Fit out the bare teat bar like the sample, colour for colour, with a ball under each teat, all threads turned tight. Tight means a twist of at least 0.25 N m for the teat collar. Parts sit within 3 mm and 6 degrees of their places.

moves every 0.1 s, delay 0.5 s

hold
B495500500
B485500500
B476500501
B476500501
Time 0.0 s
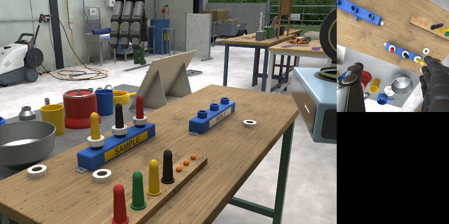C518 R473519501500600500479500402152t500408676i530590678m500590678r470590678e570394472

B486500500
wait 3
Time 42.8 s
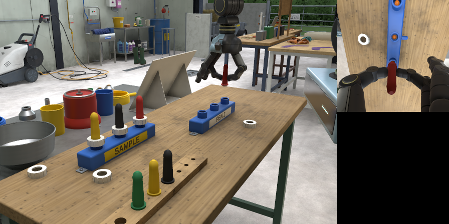C518 R552567567500600499414500551015t500478657i530598675m500516660r470598675e589406507

R500500499
hold
hold
R500507500
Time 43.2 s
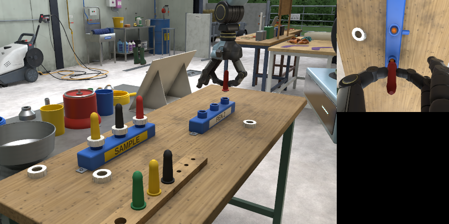C518 R553572569500600500414500551015t500478657i530598675m500516660r470598675e587409511

R500513499
R500516500
R500513500
R500509500
R500507499
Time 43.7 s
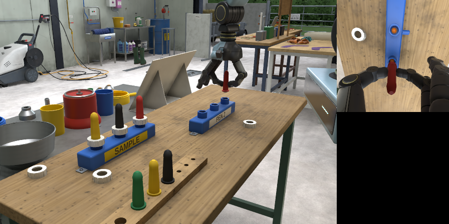C518 R553572569500600500414500551015t500478657i530598675m500516660r470598675e587410511

R500505500
R500504500
R500502500
hold
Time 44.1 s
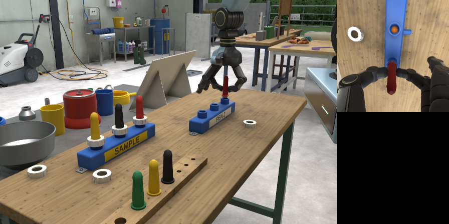C518 R553578569500600500414500551015t500478657i530598675m500516660r470598675e585412514

hold
Rt500502499m500495498
R500500500t500500501m500499500
Rt500499500m500501500
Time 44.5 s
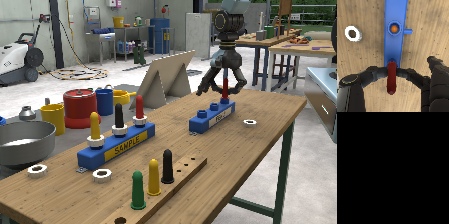C518 R553580569500600500414500551016t500477657i530598675m500516660r470598675e585413516

Rt500499500
Rt500499500m500501500
Rt500499500m500501500
Rt500495501i500502499m500505500r500502499
Rt500490500i500514492m500511500r500514492
Rt500488501i500520487m500513500r500516490
R500499500t500494501i500518488m500508500r500514491
R500494499t500499500i500513489m500503500r500511492
R500489498t500502500i500508493r500511491
R498483493i500505496m500499500
R494480487i500503497r500505496
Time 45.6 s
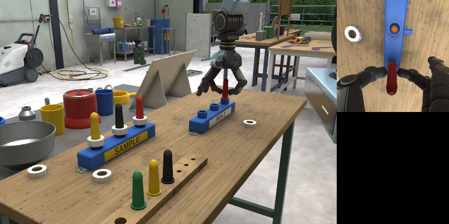C518 R553580569500600500414500551031t500470657i530606672m500525660r470606672e585413516

R489480475i500505496r500505496
R485485463i500503497
R482491454
R479495450
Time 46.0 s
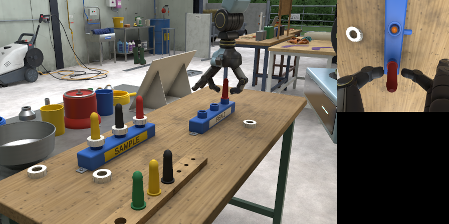C518 R553577568500600500414500551040t500467657i530619662m500530660r470620661e586411513

R478497447r500502498
R478497446
R479497447
R479497447
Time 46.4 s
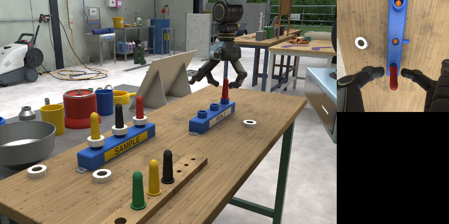C518 R548570557500600501414500551038t500468658i530624658m500529660r470623658e584404502

R478497447
R478497447e494494477
R478497447
R479497447
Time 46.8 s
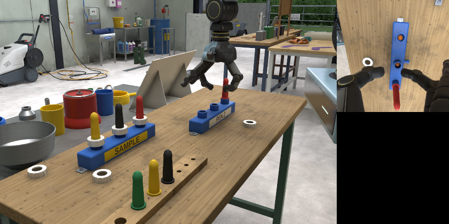C518 R540569535500600501414500551038t500468658i530625657m500529660r470623659e580400490

R478497447499499500500
R478497447
R479498448
R479498447
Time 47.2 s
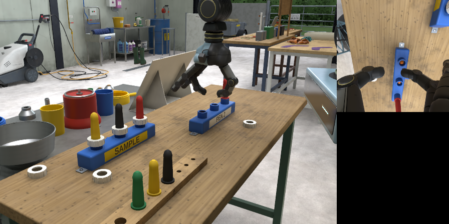C518 R532568513500600501414500551038t500468658i530625657m500529660r470623659e577397479

R478497447
R478497447
R478497447499499501500
R479498447
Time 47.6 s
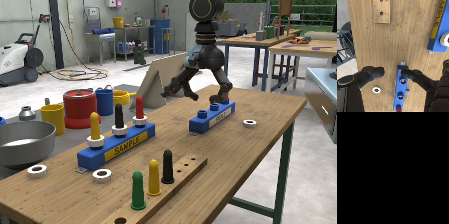C518 R523566491501600501414500551038t500468658i530625657m500529660r470623659e573396468

R479497447
R478497448
R478498449
R480500450
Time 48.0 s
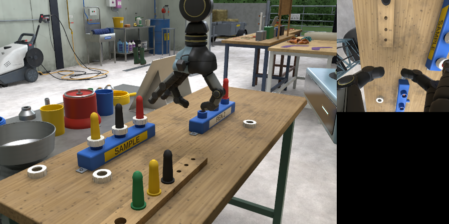C518 R515565469501600501414500551038t500468658i530625657m500529660r470623659e570395458

R482503455
R485507462
R489512473
R492516482
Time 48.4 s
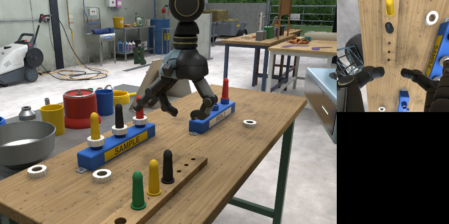C518 R508564450500600500413500550038t500468658i530625657m500529660r470623659e567396451

R496515491
R499512497
hold
hold
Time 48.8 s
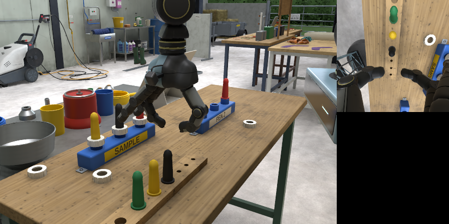C518 R500566430500600500413500550038t500468658i530625657m500529660r470623659e559399442

R500500500
hold
hold
R500507501
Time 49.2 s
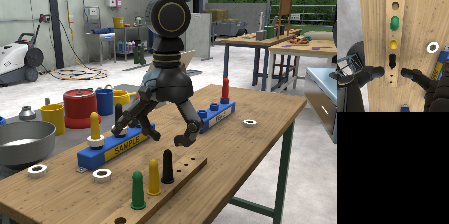C518 R499572426500600500413500550038t500468658i530625657m500529660r470623659e554402440

R499515501e486508502
R499524501e478513501
R499528500
R501529499
R501528500
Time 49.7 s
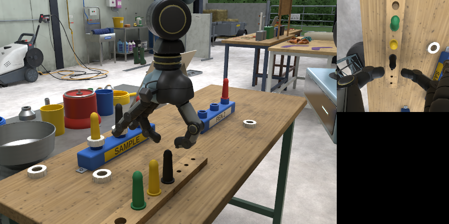C518 R499572426500600500413500550038t500468658i530625657m500529660r470623659e553402441

R501522501
R500516500
R500509499
R500506500
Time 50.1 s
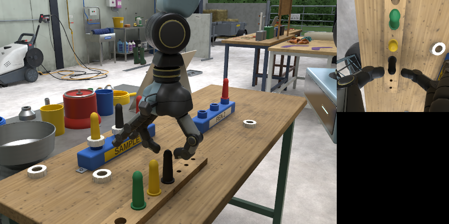C518 R498582426500600500413500550038t500468658i530625657m500529660r470623659e543408440

R500503501500500500500
hold
hold
hold
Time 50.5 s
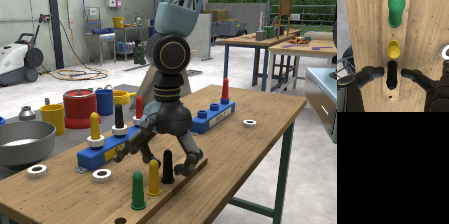C518 R498590426500600500413500550038t500468658i530625657m500529660r470623659e537413438

Rt500504500m500497500r500502498
Rt500507500m500493500
Rt500510500m500490500
Rt500511500m500489500
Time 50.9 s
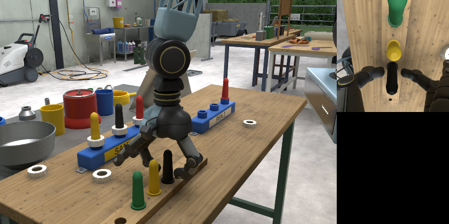C518 R498591426500600500413500550038t500468658i530625657m500529660r470623659e536414438

Rt500509500m500495500
Rt500496499m500499499
R500500500t500497498i500497503m500495497r500501499
Rt500499497i500493506m500491495r500497503
R500498500t500503497i500493506r500493506
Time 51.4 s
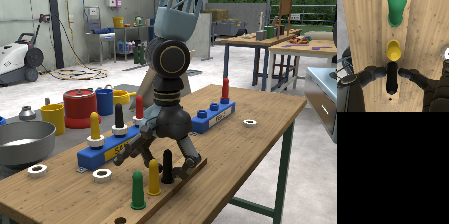C518 R498591427500600500413500550021t500476658i530625657m500521660r470622660e536414438

R500493500t500507498i500492506m500492498r500491507
R501486502i500492506m500493498r500492506
R502479505i500492506r500494505
R505476514t500506498i500492505m500491496r500495503
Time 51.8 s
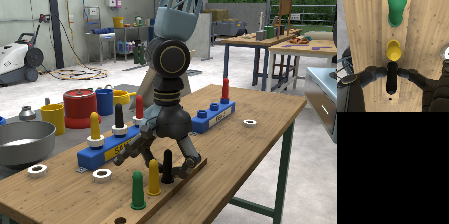C518 R498591426500600500413500550020t500475657i530622659m500518659r470620661e536414438

R509476526i500492505
R514481538i500492505
R518486548i500492505
R520489553i500493504r500505497
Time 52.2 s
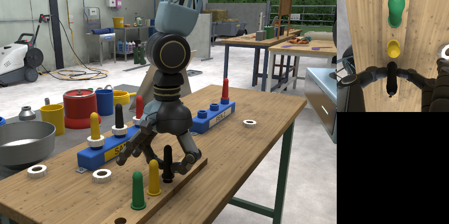C518 R499586427500600500413500550017t500477657i530613667m500517659r470612668e541410439

R520490554
R520491554
R520492554
R520492555501501500500t500506498i500498501m500491496
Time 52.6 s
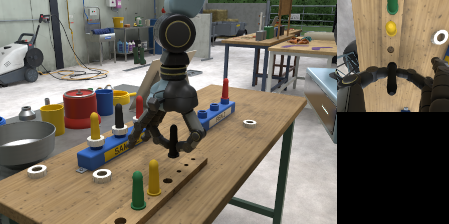C518 R504578441500600500413500550015t500478657i530603673m500516659r470602674e550404449

R520492555
R520492554
R520492554
R520491554500501499500
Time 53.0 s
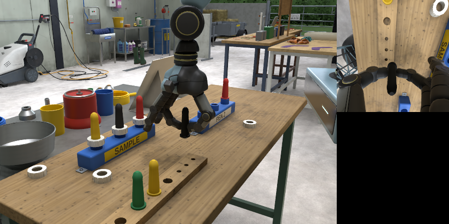C518 R511575464500600499413500550015t500478657i530599675m500516659r470608671e559400462

R520491555e522499524
R520492555e521500523
R520492555e519500521
R520492554e518500519
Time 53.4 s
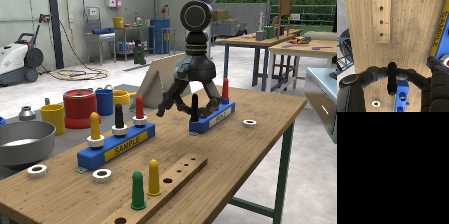C518 R519571486499600500414500550015t500478657i530597676m500516659r470608670e568398472

R520492554
R520492554501501500500
R520492553
R518496549
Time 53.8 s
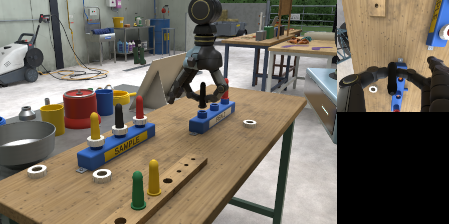C518 R527568509500600499414500551014t500478657i530597676m500516659r470608670e577398482

R516501544
R512508534
R508514523
R505517512
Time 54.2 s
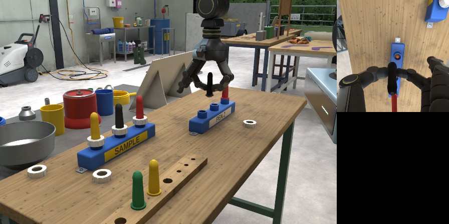C518 R534565531500600499414500552014t500478657i530597676m500516659r470608670e584399490

R502515505
R501510501
hold
hold
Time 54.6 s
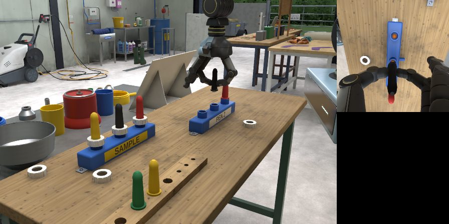C518 R539567546500600499414500552014t500478657i530597676m500516659r470608670e585403499

hold
hold
hold
R499508499
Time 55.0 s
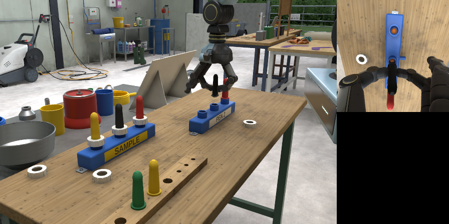C518 R540572547500600500415500552014t500478657i530597676m500516659r470608670e583405502

R499516499
R500518499
R500513500
R501509500
R500507500
R500505501
